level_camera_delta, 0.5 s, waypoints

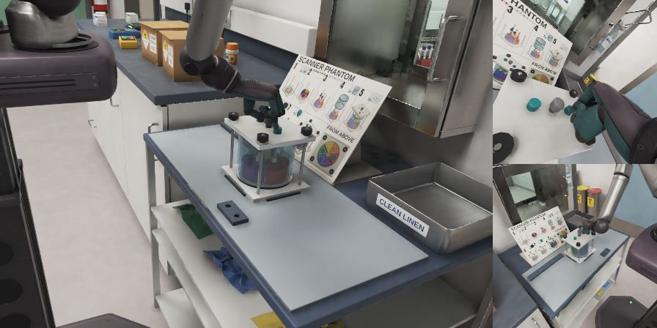R 83 352 934, 37 93 1, 93 -37 2, 0, tips 21 44 80, 16 55 127, 6 44 74, -10 40 66, -22 39 60. Base. Camera 1317, 3 44 90, 100 -6 0

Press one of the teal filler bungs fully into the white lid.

R504512497498501506500i502487496m500499500r500500500l501499499 B500500500
